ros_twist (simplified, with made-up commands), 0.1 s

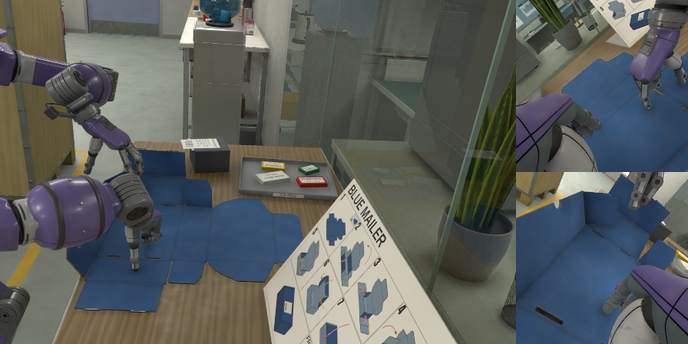R 530 -112 17, 1 1 -100, 9 100 1, 51, tips 15 1 124, 14 90 126, 6 44 73, -10 40 65. L 431 44 128, -3 0 -100, -99 14 3, 96, tips 15 12 123, 21 -105 124, 4 -106 126, -13 -106 122. Base. Camera 715 -982 636, 6 90 -42, 100 -3 8

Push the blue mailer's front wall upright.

right_twist: {linear: {x: 0.000, y: 0.000, z: 0.000}, angular: {x: 0.00, y: 0.00, z: 0.00}}
right_gripper: {position: 0.053}
right_thumb: {thumb_x: 0.000, thumb_y: 0.000, thumb_z: 0.000}
right_index: {index_x: 0.000, index_y: 0.000, index_z: 0.000}
right_middle: {middle_x: 0.000, middle_y: 0.000, middle_z: 0.000}
right_ring: {ring_x: 0.000, ring_y: 0.000, ring_z: 0.000}
left_twist: {linear: {x: -0.013, y: 0.002, z: -0.084}, angular: {x: 0.00, y: 0.00, z: 0.00}}
left_gripper: {position: 0.096}
left_thumb: {thumb_x: 0.000, thumb_y: 0.000, thumb_z: 0.000}
left_index: {index_x: 0.000, index_y: 0.000, index_z: 0.000}
left_middle: {middle_x: 0.000, middle_y: 0.000, middle_z: 0.000}
left_ring: {ring_x: 0.000, ring_y: 0.000, ring_z: 0.000}
cmd_vel: {linear: {x: 0.000, y: 0.000}, angular: {z: 0.00}}
